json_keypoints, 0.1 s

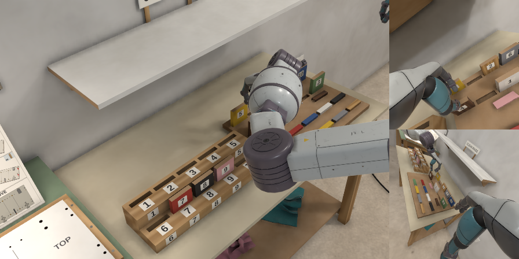R 508 -531 1081, 0 0 -100, 83 55 0, 119, tips 21 -14 152, 30 130 154, 6 130 155. L 774 28 899, 0 -2 -100, -99 12 -1, 24, tips 21 -36 153, 30 -80 155, 6 -81 154. Base. Camera 98 1066 1824, 53 -55 -64, -75 -66 -7
{"right": {"points": [507.6, -530.9, 1200.5, 449.7, -569.1, 1080.5, 565.8, -492.6, 1080.6], "thumb": [21.3, -13.6, 151.9], "index": [29.9, 129.6, 153.6], "middle": [5.8, 130.3, 154.5]}, "left": {"points": [773.6, 30.6, 1018.9, 752.3, 31.1, 898.8, 795.9, 25.7, 899.1], "thumb": [21.1, -36.0, 153.1], "index": [30.3, -80.1, 154.8], "middle": [5.9, -80.5, 154.1]}, "base": [0.0, 0.0, 0.000]}

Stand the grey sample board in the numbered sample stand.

{"right": {"points": [507.2, -531.2, 1200.7, 449.6, -569.2, 1080.4, 565.6, -492.6, 1081.1], "thumb": [21.2, -13.5, 151.9], "index": [30.0, 129.5, 153.6]}, "left": {"points": [788.4, -41.7, 1022.7, 766.4, -40.1, 902.7, 810.2, -45.5, 902.7], "thumb": [21.3, -35.8, 153.2], "middle": [5.9, -79.8, 154.1]}}
